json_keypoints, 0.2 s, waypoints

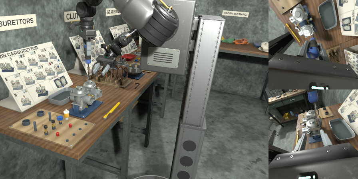R 417 -130 1008, 13 90 -42, 99 -15 0, 48. L 454 -58 1134, 0 0 -100, 68 -73 0, 33. Base. Camera -19 987 1428, 18 -90 -40, -97 -23 6
{"right": {"points": [401.0, -237.0, 1059.2, 383.6, -124.5, 1008.4, 450.5, -134.6, 1008.2]}, "left": {"points": [453.4, -57.8, 1254.4, 471.8, -77.8, 1134.5, 435.4, -38.8, 1134.3]}, "base": [0.0, 0.0, 0.000]}

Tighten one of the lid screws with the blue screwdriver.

{"right": {"points": [401.6, -237.0, 1058.4, 384.2, -124.5, 1007.6, 451.1, -134.6, 1007.3]}, "left": {"points": [452.6, -55.9, 1253.8, 461.9, -59.5, 1133.8, 443.1, -52.5, 1133.8]}}
